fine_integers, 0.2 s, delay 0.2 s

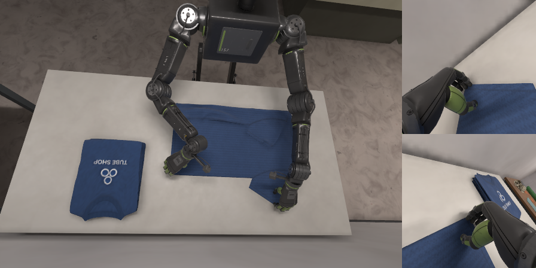R 615 -233 825, 1 -2 -100, 58 -81 2, 37, tips 15 21 124, 21 73 125, 4 73 125, -13 74 121, -28 75 109. L 736 251 817, 3 0 -100, -100 0 -3, 38, tips 15 -21 124, 21 -73 126, 4 -74 125, -12 -74 122, -28 -75 109. Base. Camera 730 -206 1740, -31 9 -95, -3 99 10
61467,-23303,82547,29708,9567,131,3749,1479,2067,12420,2094,7337,12530,377,7295,12526,-1262,7409,12128,-2787,7531,10940,73624,25111,81742,-22044,22081,-223,3763,1493,-2063,12435,2055,-7291,12559,416,-7362,12534,-1235,-7387,12166,-2782,-7524,10922,0,0,0

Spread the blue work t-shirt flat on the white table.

61386,-23324,81592,29715,9577,130,3752,1496,2066,12430,2092,7355,12532,379,7312,12532,-1259,7415,12124,-2782,7549,10939,73606,25003,80851,-22031,22079,-218,3789,1503,-2046,12436,2052,-7310,12562,419,-7380,12539,-1232,-7392,12163,-2777,-7542,10921,21,0,-1
